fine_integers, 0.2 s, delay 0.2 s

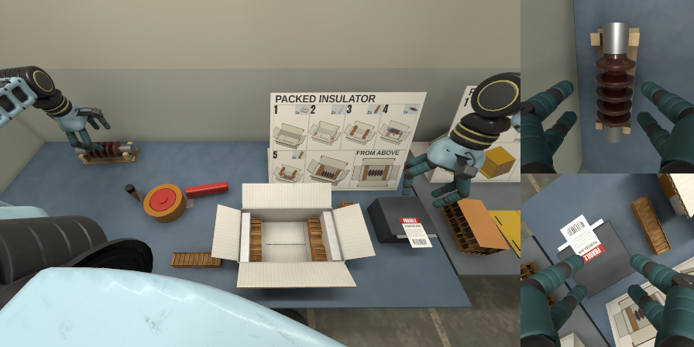R 485 -222 999, -24 0 -97, 14 99 -3, 46, tips 19 -31 131, 19 31 131, -19 31 131, -19 -31 131. L 367 714 926, 19 8 -98, -88 -42 -21, 67, tips 18 42 131, 19 -42 131, -19 -42 131, -19 42 131. Base. Head 23 54. Camera 121 30 1403, 54 22 -81, 38 -92 0
48518,-22166,99919,-2046,-28908,249,4562,1856,-3105,13125,1857,3077,13133,-1857,3077,13132,-1857,-3077,13134,36740,71444,92586,-24993,15886,-1785,6731,1834,4171,13094,1857,-4180,13120,-1857,-4204,13094,-1857,4168,13093,0,0,0,3945,9460

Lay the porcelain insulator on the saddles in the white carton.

48483,-22175,99925,-2042,-28902,220,4560,1856,-3063,13132,1857,3079,13149,-1857,3080,13149,-1857,-3080,13150,36737,72068,91954,-24920,15736,-1746,6742,1836,4156,13079,1857,-4229,13120,-1857,-4234,13093,-1857,4200,13093,-6,-13,0,3945,9460
